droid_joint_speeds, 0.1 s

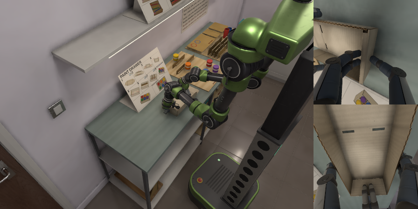R joints -28 6 81 -6 -46 -156, 519 25 904, -2 17 -98, -99 -17 -1, 126, tips 0 -81 144, 12 80 144, -12 78 144. L joints -7 2 87 -17 -89 -70, 499 155 897, 17 -37 -91, -15 91 -40, 18, tips 0 18 144, 12 -18 146, -12 -18 145. Torso joints 806. Base. Camera -199 918 2062, 50 -46 -74, -69 -72 -2

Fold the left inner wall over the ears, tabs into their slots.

[0.07, -0.02, 0.03, 0.06, -0.01, -0.10, 0.00, 0.000, -0.008, -0.015, 0.000, 0.013, -0.007, 0.000, -0.002, 0.010, -0.31, 0.12, -0.21, -0.50, -0.19, 0.25, 0.85, 0.000, 0.011, -0.001, 0.000, -0.017, -0.002, 0.000, -0.018, -0.002, 0.000, 0.000, 0.000, 0.00]
